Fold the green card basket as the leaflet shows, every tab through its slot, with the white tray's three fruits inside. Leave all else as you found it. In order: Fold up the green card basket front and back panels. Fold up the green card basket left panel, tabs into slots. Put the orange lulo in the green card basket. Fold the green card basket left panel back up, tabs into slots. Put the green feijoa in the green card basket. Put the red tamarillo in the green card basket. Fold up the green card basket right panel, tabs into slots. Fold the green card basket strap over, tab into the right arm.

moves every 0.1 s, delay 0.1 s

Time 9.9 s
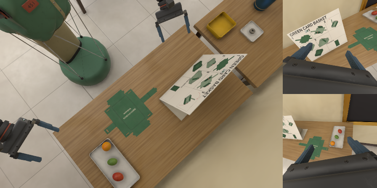C581 R417651224572559463455499411110e251619237 L541667343538556426410539483110e500716479

R499477502e504483496 L500478502e500480497
R499477501e505483495 L500478501e500480497
R500477501e505483495 L499477501e500479497
R500477502e505482495 L499477501e501479497
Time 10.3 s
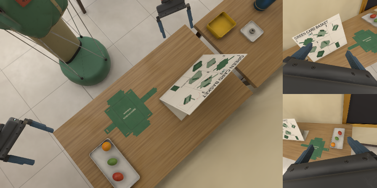C581 R417641224572559463455499411110e251609237 L541658343538556426410539483110e500707479

R499477502e505483495 L500477502e501479498
R499478502e505484495 L500478502e500480498
R499477502e505483495 L499478502e500480497
R499478501e505484495 L499478502e500481497
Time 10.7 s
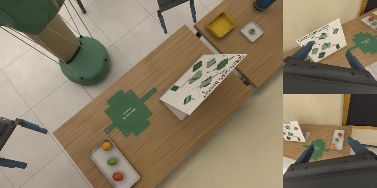C581 R417632224572559463455499411110e251600237 L541648343538556426410539483110e500697479

R499479501e505484495 L500479502e500481497
R500481502e506484495 L500482501e499482498
R500486502e506486495 L499487501e498485499
R499490502e505493495 L499491502e499491498
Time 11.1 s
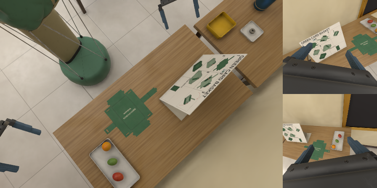C581 R417625224572559463455499411110e251591237 L541641343538556426410539483110e500689480

R499494502 L500494502e500496497
hold
hold
hold
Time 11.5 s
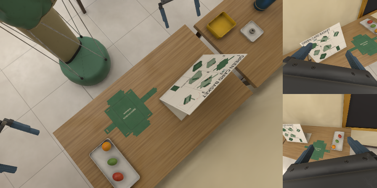C581 R417624224572559463455499411110e251590237 L542640343538556426410539483110e500688480

L499498502
hold
R508506499497498496500 L495508490501503501500
R519518496493495491496 L489522474503507502495
R527530494491493488500 L486531463504509503500
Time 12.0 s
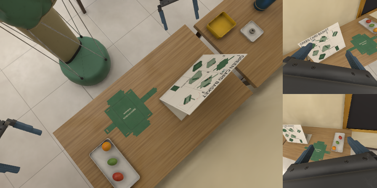C581 R421628223576553463458497409110e253592236 L539645338534558426408538488110e500690476

R531536495491492487494 L485533461504509504493
R528537502492492487500 L484532463503509504500
R521535513493492488497 L484530466503510503500
R515532521495493489500 L485527470503509503500e497509471
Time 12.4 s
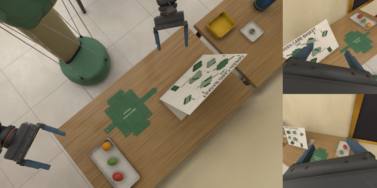C581 R433644222589533468468493405101e260602229 L533660320520564425406533503103e499693465

R514532524496492490500 L486527471503509503500e497509469
R513532522496492491500 L487526470503508502495
R514534524496491492500 L486528466504509503500
R513533527497491493496 L485531464504509504500
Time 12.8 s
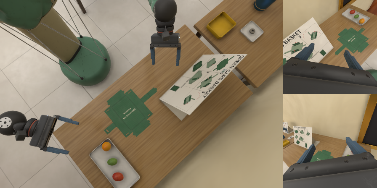C581 R439660232596519478479492403101e267612224 L527673306507568427406528518098e498696453

R511532532498490494500 L485532464504509503500
R510532536499489495497 L484531465503510503496
R510531538499488497500 L484530465503510503500e493504462
R510531536499487499500 L484531465504509503500e492504459
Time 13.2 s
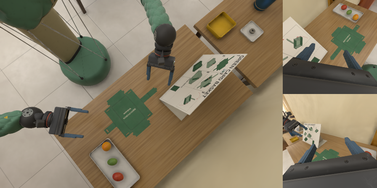C581 R444675247599512493494491401094e276621220 L521688289492572431408522533094e496698439

R511533531499487501500 L485530465504509503500
R513535528500487503496e527522491 L485530465504509504495
R515538526500486506500e529524492 L485531464504510504500
R516537523499486508497e528526494 L486530465503509503500
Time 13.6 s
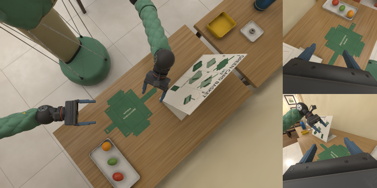C581 R449689258598514511512491401090e283628218 L515700274480575437412515546089e494698427

R515540524498485510500e528525494 L485530465503509503500
R514536522497486511500e528525496 L486527468504509502496
R511527517497490509500 L488522476503507502500
R507519514498492507500e514527503 L491515482502505502500
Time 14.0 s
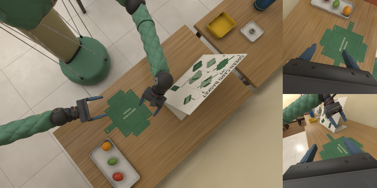C581 R456708267590530531535492407087e296640215 L509715258467578446420507559085e489696407

R507515513498493506500e507533505 L493513485501504501500
R506517512498494507496e509533506 L492514482502505501497
R508520516497492508500e517528503 L489522475503507502500
R510526517496489510495e526526501 L486528467503508503500
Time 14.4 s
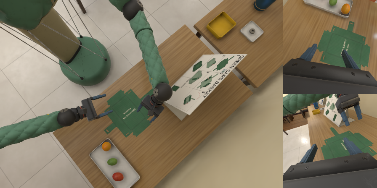C581 R459716272582540540546493412086e299651217 L505723249460578452425503566082e486693395

R511529517495488511500 L486531465504509503500
R510528516495489511500 L487526469504508502500
R509529517494489512500 L491514483502505501500
R508525515494490510500 L497502498500501500497
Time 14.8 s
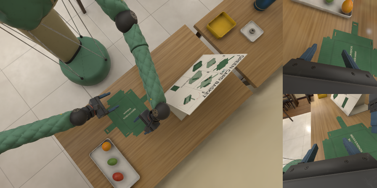C581 R463731278566556550562496422082e312659217 L500735235452579461433496575082e479686376

R505513510496494506500 L501496503499499499497
R501502505499498502497 L500497502500500500497
R498498501500500501497 L499498501500500500500
R498498500500500500497
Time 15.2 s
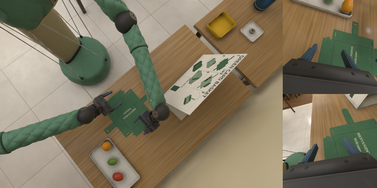C581 R465734280560561551567497425082e316661217 L500735236452578461433496575079e479686376

R500498501
hold
hold
L500497502
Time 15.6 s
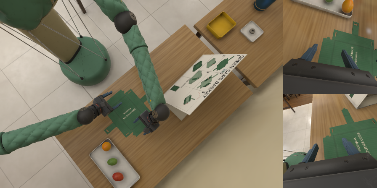C581 R465734280560561551567497426079e316661217 L500735235452579461433497574079e479686376

hold
hold
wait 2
R500498503 L499496503
R499497503
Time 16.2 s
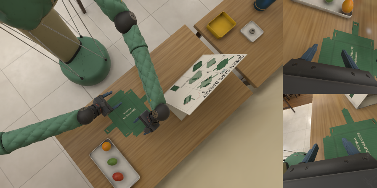C581 R465734280560561551567497426079e316661217 L500735236452579461433497574079e479686376

hold
R500498502
hold
R500499501
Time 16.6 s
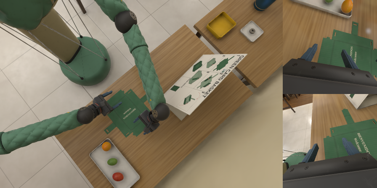C581 R465734281560561551567497426079e316661217 L500735236452579461433497574079e479686376

R500508501499500501500 L499507502
R500519500 L498517502
R500520500 L498519502
R500515501500500500497 L499514502500500499497
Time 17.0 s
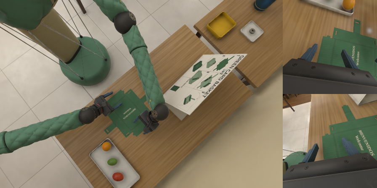C581 R465741280560562551567497426079e317664218 L500741236452579461433497574079e477687375

R500509502 L499509502
R499505502499500500490 L499505502
L499501502500499500490
R499501501 L499500502
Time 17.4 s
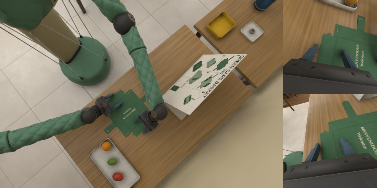C581 R465743280560562551567497426066e318666219 L499744236453579460433497574066e477688375

hold
hold
hold
R500501501499500500491 L499500501500500500490
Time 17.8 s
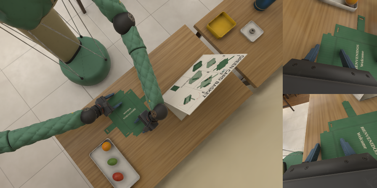C581 R465743280560562551567497426066e318666219 L499744236453579460433497574066e477688375

hold
hold
R501501500499500500500
hold
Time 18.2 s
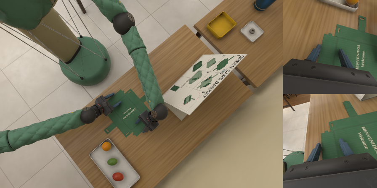C581 R464744281559561552567497426059e318666219 L500744236454579460432498574059e477688375

R502499498502501503500 L497499503498501498500
R502498498505501506500 L497497503495501495500
R503496498506501506500 L497495504494500495500e497510507
R503493497505501505500 L497493504494500496500
